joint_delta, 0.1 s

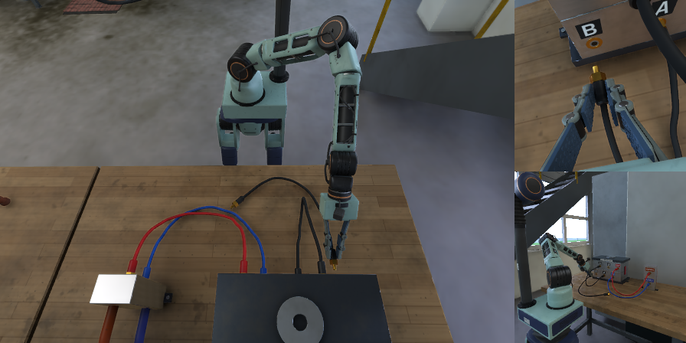R joints -68 58 -54 92 61 18 -11, 667 294 75, 65 1 -76, 2 -100 1, 19. Torso joints 427. Base. Camera 873 88 865, -53 -4 -85, -3 100 -3

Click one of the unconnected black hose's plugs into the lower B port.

R523506507477498503494481 B500500500
